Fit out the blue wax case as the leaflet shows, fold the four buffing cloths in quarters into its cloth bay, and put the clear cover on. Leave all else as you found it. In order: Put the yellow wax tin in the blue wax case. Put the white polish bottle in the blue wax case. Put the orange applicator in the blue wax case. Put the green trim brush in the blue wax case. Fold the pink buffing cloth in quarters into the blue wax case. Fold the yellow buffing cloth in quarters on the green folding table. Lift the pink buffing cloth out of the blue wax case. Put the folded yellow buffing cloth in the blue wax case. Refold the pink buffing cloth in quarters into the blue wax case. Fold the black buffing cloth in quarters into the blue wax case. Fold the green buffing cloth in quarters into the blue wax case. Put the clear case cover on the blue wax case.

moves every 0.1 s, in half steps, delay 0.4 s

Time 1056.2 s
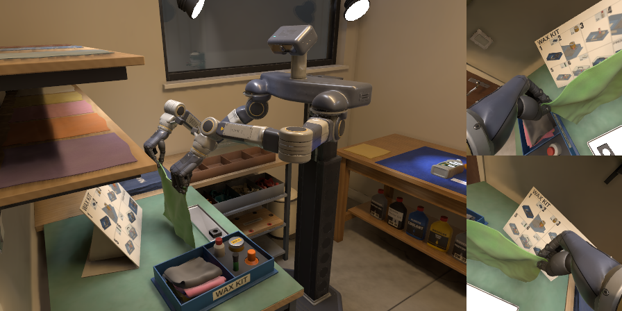C521 R421622555508599489417500444000t516538625i525549625m505548626r490543556l478541551e464623629 L454625505496600507587500549000t514461625i524451625m504453626r490457556l478458551e544573467

R529496518 L528492514
R529496516 L528492514
R526496515 L527492516
R526496515 L529494516e509492496
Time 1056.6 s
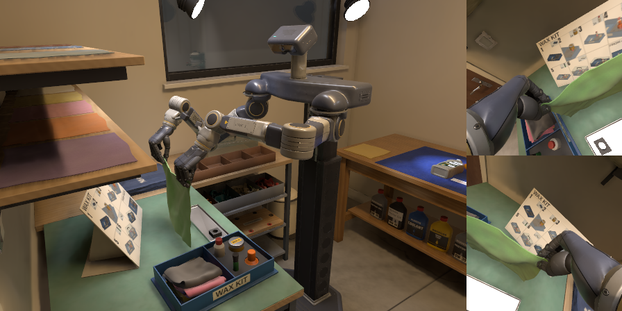C521 R426619558508599489417500444000t516538625i525549625m505548626r490543556l478541551e465624630 L458621507495600507587500549000t514461625i524451625m504453626r490457556l478458551e546571467

R529496516 L529496516e509492496
R529496518 L529496516e509492496
R529496518 L528494514500500498500
R527496516e503500515 L528492514
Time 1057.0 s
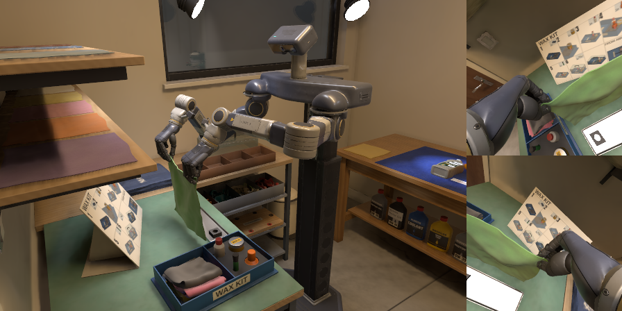C521 R432619562508599489417500444000t516538625i525549625m505548626r490543556l478541551e467625632 L464619510495600507587500549000t514461625i524451625m504453626r490457556l478458551e548570466

R526496513e500496520 L527494516
R520496512e498494518 L522496512
R515498509e499494514 L516496509
R509498506e498494510
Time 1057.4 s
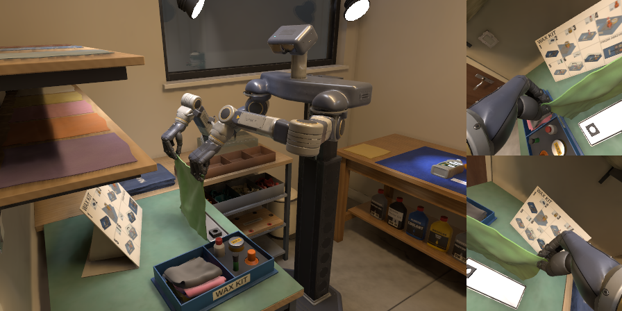C521 R438618565508599489417500445000t516538625i525549625m505548626r490543556l478541551e468627635 L470618514496600508587500549000t514461625i524451625m504453626r490457556l478458551e550568465

hold
hold
hold
hold
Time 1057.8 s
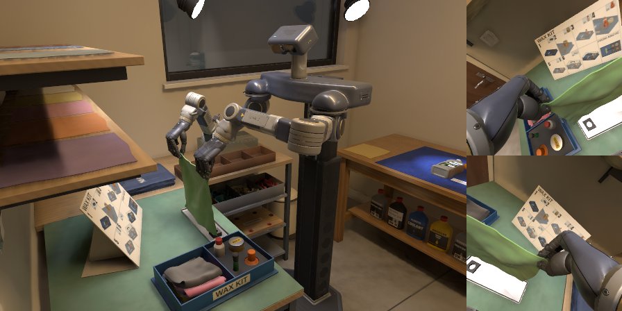C521 R441618568508599489417500444000t516538625i525549625m505548626r490543556l478541551e468626638 L473618516496600508587500549000t514461625i524451625m504453626r490457556l478458551e550568465

hold
hold
hold
hold
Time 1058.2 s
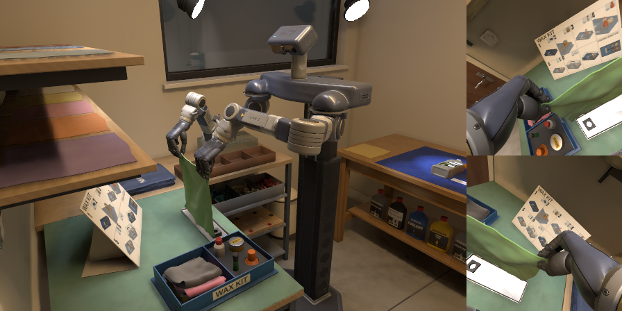C521 R441618567508599489417500444000t516538625i525549625m505548626r490543556l478541551e468626638 L473618516496600508587499549000t514461625i524451625m504453626r490457556l478458551e550568465

hold
hold
hold
hold
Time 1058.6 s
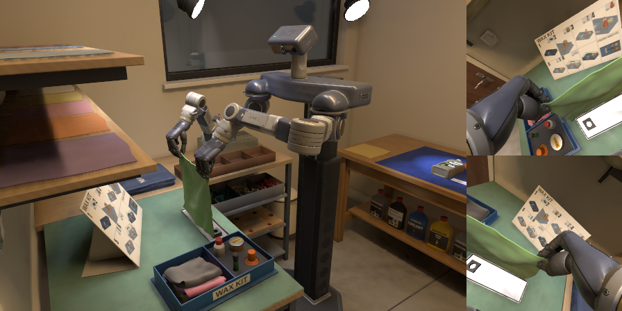C521 R441618567508599489417500444000t516538625i525549625m505548626r490543556l478541551e468626638 L473618516496600508587499549000t514461625i524451625m504453626r490457556l478458551e550568465

hold
hold
hold
hold
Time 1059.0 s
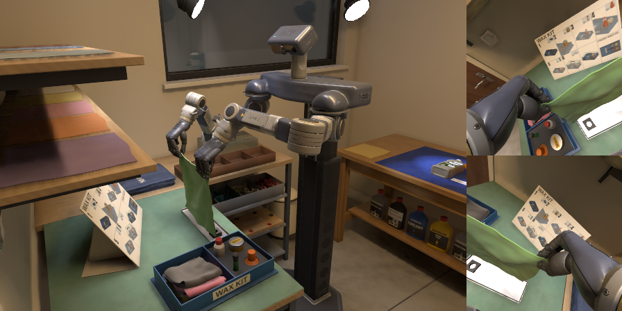C521 R441618567508599489417500444000t516538625i525549625m505548626r490543556l478541551e468626638 L473618516496600508587499549000t514461625i524451625m504453626r490457556l478458551e550568465

hold
hold
hold
hold
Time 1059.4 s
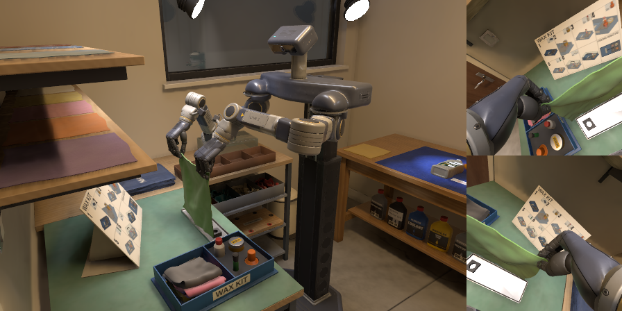C521 R441618567508599489417500444000t516538625i525549625m505548626r490543556l478541551e468626638 L473618516496600508587499549000t514461625i524451625m504453626r490457556l478458551e550568465

hold
hold
hold
hold
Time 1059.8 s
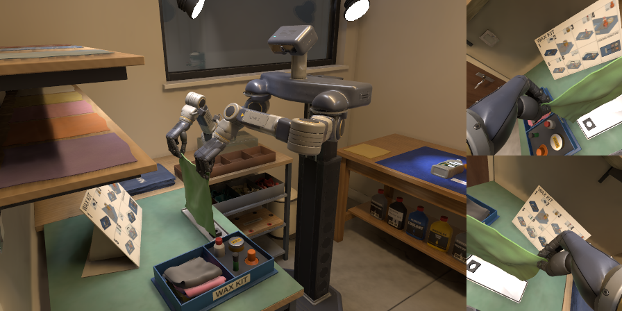C521 R441618567508599489417500444000t516538625i525549625m505548626r490543556l478541551e468626638 L473618516496600508587499549000t514461625i524451625m504453626r490457556l478458551e550568465

hold
hold
hold
hold
hold
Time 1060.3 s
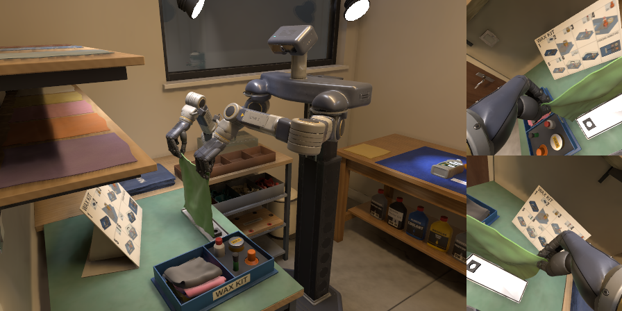C521 R441618567508599489417500444000t516538625i525549625m505548626r490543556l478541551e468626638 L473618516496600508587499549000t514461625i524451625m504453626r490457556l478458551e550568465

hold
hold
hold
hold
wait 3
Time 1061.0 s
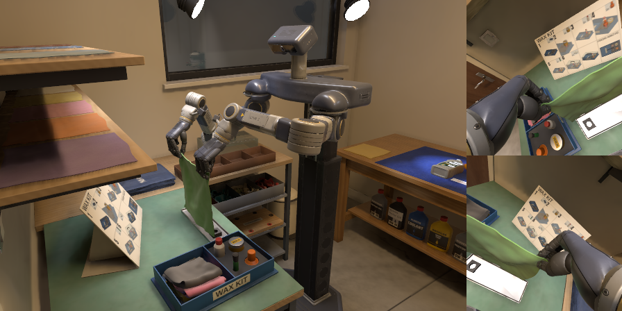C521 R441618567508599489417500444000t516538625i525549625m505548626r490543556l478541551e468626638 L473618516496600508587499549000t514461625i524451625m504453626r490457556l478458551e550568465

hold
hold
hold
hold
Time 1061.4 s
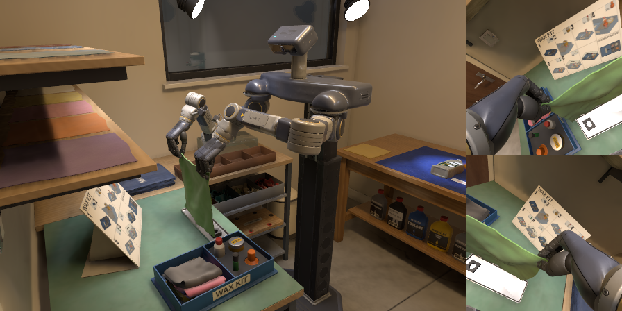C521 R441618567508599489417500444000t516538625i525549625m505548626r490543556l478541551e468626638 L473618516496600508587499549000t514461625i524451625m504453626r490457556l478458551e550568465

hold
R497502495 L497500495
R489504492 L489504492
R482506488 L482506488
R476506485 L476508485
R476508485 L476508485
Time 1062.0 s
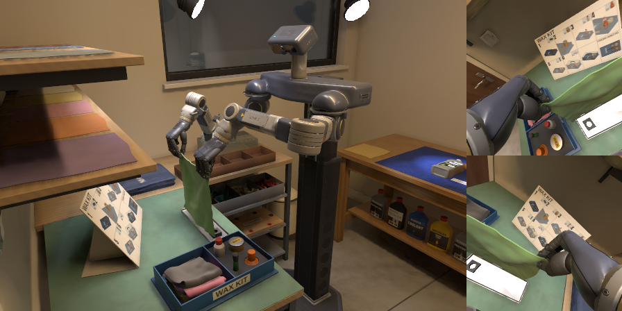C521 R441618567508599489417500444000t516538625i525549625m505548626r490543556l478541551e468626638 L473618515496600508587499549000t514461625i524451625m504453626r490457556l478458551e550568465

R480510486 L480510486500500502500
R482514486 L480512486e496506501
R480516486 L480516486e491506504
R478516488 L480516488
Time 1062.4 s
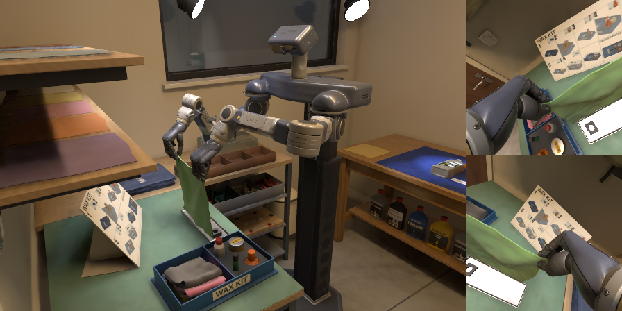C521 R435620564508599489417501444000t516538625i525549625m505548626r490543556l478541551e467625636 L467620512497600508587499549000t514461625i524451625m504453626r490457556l478458551e549570465

R478516486 L480518488
R478514486 L478514486
R478512486 L477512483
R478510486 L477510483
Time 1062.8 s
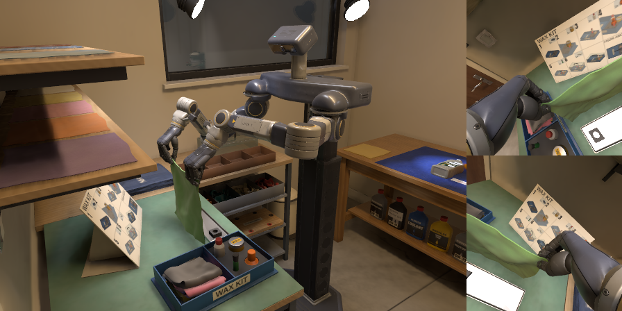C521 R431623561508599489417501444000t516538625i525549625m505548626r490543556l478541551e467626635 L463623509496600508587500549000t514461625i524451625m504453626r490457556l478458551e547572466

R478512486 L478510486
R480514486 L480514488
R482516488 L482518488e491510504
R484520489 L484520489e491508504
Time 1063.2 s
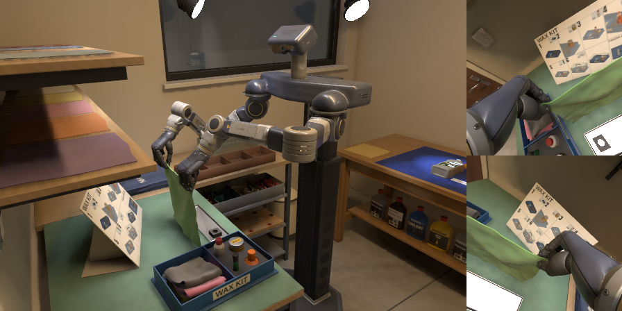C521 R426626558508599489417501444000t516538625i525549625m505548626r490543556l478541551e467626633 L458626506496600508587500549000t514461625i524451625m504453626r490457556l478458551e546575466

R485522491 L488520489e493510505
R491518494e496504497 L491518494
R495510495 L495510497
R498502498 L498502500
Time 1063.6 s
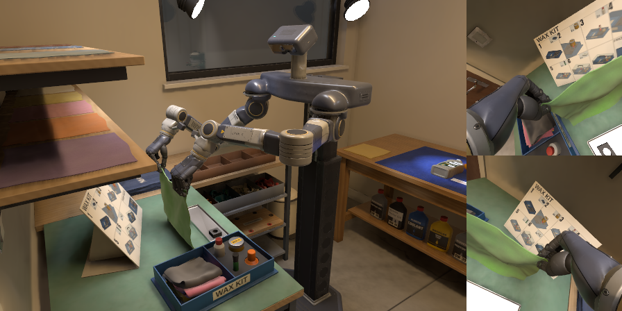C521 R421630555508599489417501444000t516538625i525549625m505548626r490543556l478541551e467625632 L453629503496600508587500549000t514461625i524451625m504453626r490457556l478458551e544577467

hold
L502498498
hold
hold
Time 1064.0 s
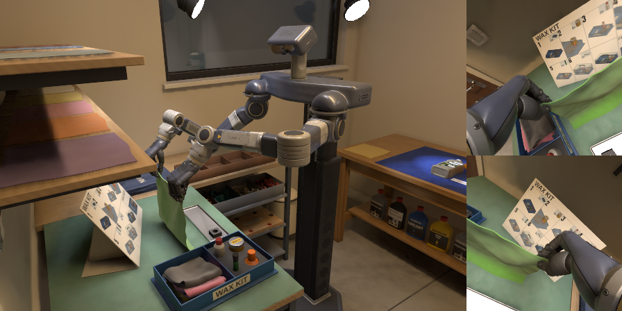C521 R418634553508599489417501444000t516538625i525549625m505548626r490543556l478541551e467626631 L450633502496600508587500549000t514461625i524451625m504453626r490457556l478458551e543578468

hold
hold
hold
hold
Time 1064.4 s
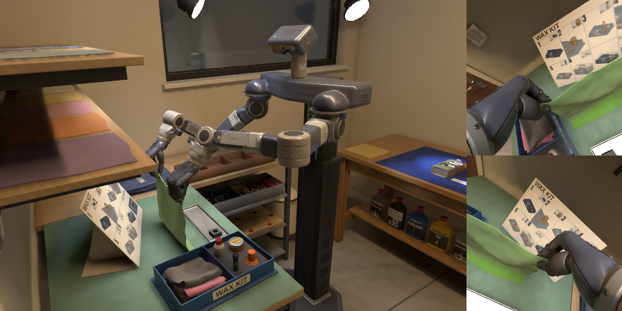C521 R418634553508599489417500444000t516538625i525549625m505548626r490543556l478541551e467626631 L450633502496600508587500549000t514461625i524451625m504453626r490457556l478458551e543578468

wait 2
R496504497 L498504498
R493510495 L495510495
R487516491 L489518494
R486520489 L485522491
R484522489 L484524491
R484522489 L484524491
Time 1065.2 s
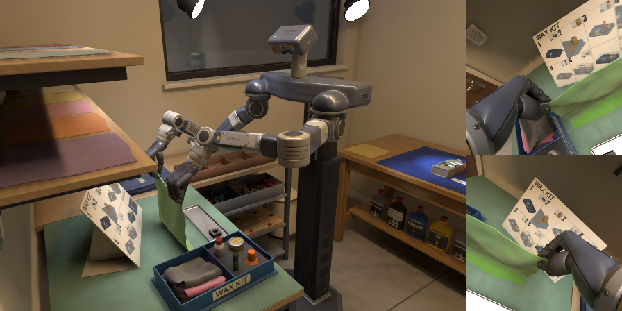C521 R417635553508599489417501444000t516538625i525549625m505548626r490543556l478541551e467626631 L449635501496600508587500549000t514461625i524451625m504453626r490457556l478458551e543578468

R484522491 L484522489
R482524488 L486524489
R482524488 L485522491
R484522489 L485522491
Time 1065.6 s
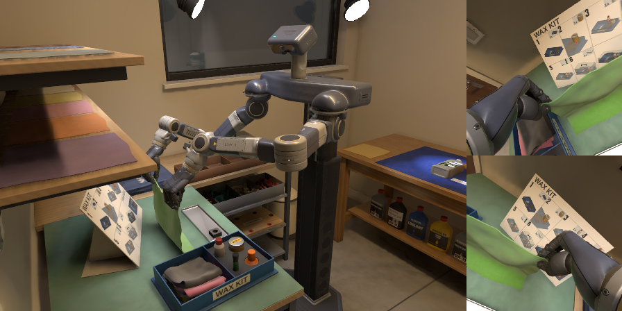C521 R413640550508599489417501444000t516538625i525549625m505548626r490543556l478541551e467627629 L446640499496600508587500549000t514461625i524451625m504453626r490457556l478458551e540582469

R484520489 L486522489
R484520489 L486522489
R484520489 L484522489
R484520489 L484522491e487510512
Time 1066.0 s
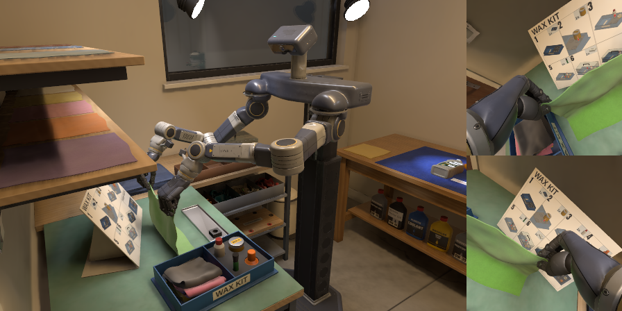C521 R409645548508599489417501444000t516538625i525549625m505548626r490543556l478541551e467627627 L442645497496600508587500549000t514461625i524451625m504453626r490457556l478458551e538585471

R484522491 L484524489e487508512
R484522489 L484524491
R482522488 L484524491
R482524488 L484522489
